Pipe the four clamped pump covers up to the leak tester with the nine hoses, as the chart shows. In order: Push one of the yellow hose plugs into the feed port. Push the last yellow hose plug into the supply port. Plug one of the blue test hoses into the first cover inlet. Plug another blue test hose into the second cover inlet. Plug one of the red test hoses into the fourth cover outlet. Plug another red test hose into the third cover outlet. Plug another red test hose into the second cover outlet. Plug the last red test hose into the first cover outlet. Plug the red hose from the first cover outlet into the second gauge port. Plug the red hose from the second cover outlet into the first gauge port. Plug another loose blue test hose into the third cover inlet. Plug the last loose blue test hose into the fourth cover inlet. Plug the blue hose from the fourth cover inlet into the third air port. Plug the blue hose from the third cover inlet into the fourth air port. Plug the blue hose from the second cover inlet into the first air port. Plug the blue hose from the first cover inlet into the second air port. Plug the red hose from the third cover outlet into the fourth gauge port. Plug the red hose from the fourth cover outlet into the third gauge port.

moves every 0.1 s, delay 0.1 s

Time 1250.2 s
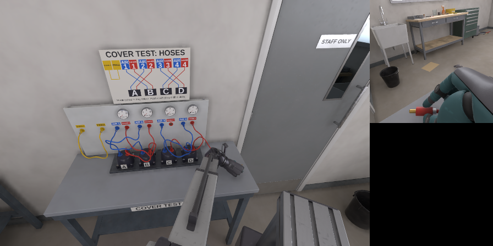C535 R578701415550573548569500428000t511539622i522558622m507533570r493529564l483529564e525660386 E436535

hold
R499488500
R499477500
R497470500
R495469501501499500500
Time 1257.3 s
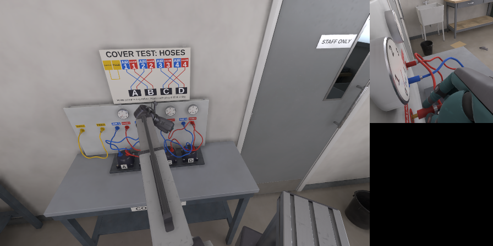C535 R471654459517573566588519457000t507542621i523558622m506533570r492529563l483529565e445616412 E436535

hold
R498500502
R498500503
R498500504
R498500505
R497501506
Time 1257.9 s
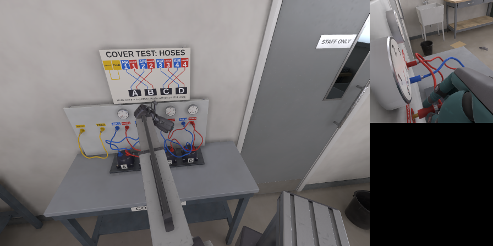C535 R471654459517573566588519457000t507543620i523558622m506533570r492529563l483529565e445616413 E436535

R497501506
hold
hold
hold
R498502505
hold
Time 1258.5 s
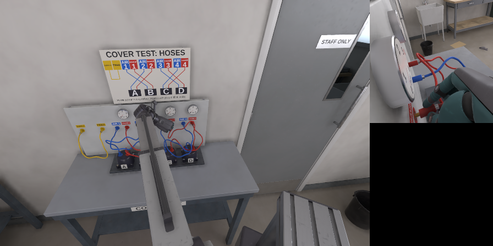C535 R471654460517573566588518457000t506545620i523558622m506533571r492529563l483529565e444616414 E436535

R498502505
R498502505
R498502506
hold
R498502505
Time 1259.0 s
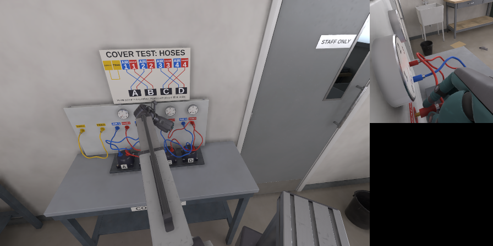C535 R471654461517573566588518457000t506545619i523559622m506533571r492529563l483529565e444616415 E436535

hold
hold
R498502505
R497502506
R497502507
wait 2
